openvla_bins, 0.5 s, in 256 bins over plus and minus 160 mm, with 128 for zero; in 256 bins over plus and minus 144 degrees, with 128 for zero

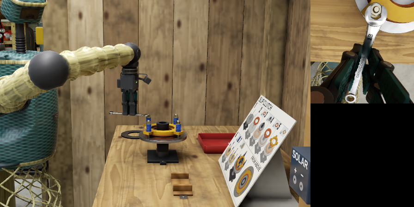R -104 29 1628, -1 98 17, -23 17 -96, 13. Base. Camera 512, 1 -98 -19

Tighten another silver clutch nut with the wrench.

138 124 150 128 149 132 0 128 128 128
